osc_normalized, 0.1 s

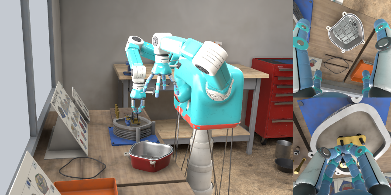R 351 -64 951, 0 4 -100, 79 62 3, 1, tips 0 -6 124, 8 0 123, 0 9 124, -7 0 123. L 299 240 1140, -1 1 -100, -90 43 1, 126, tips 0 73 123, 73 0 123, 0 -73 123, -73 0 123. Base. Camera 600 1528 1469, -18 -95 -26, -98 17 3

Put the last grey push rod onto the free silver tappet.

[0.006, 0.000, -0.015, 0.000, 0.000, 0.000, 1.00, 0.000, 0.000, 0.000, 0.000, 0.000, 0.000, 0.000, 0.000, 0.000, 0.000, 0.000, 0.000, 0.000, 0.000, 0.000, 0.000, 0.000, 0.000, -1.00, 0.000, 0.000, 0.000, 0.000, 0.000, 0.000, 0.000, 0.000, 0.000, 0.000, 0.000, 0.000, 0.000, 0.000, 0.000]
